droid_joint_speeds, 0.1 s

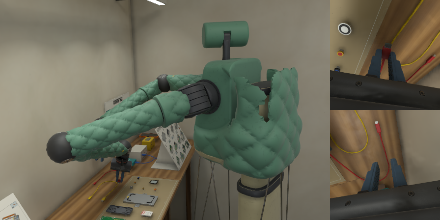R joints 90 -4 -113 80 86 -64 -29, 737 294 136, 12 5 -99, 90 42 13, 24. L joints 66 61 -102 125 -135 68 25, 584 275 43, 25 2 -97, 75 63 20, 15. Torso joints 803. Base. Camera -624 1185 791, 66 -72 -23, -74 -67 -3

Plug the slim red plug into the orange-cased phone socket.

[-0.21, -0.27, -0.03, -0.29, -0.11, 0.02, 0.06, 0.78, 0.00, 0.00, 0.00, 0.00, 0.00, 0.01, 0.01, 1.00, 0.001, 0.000, 0.000, 0.00]
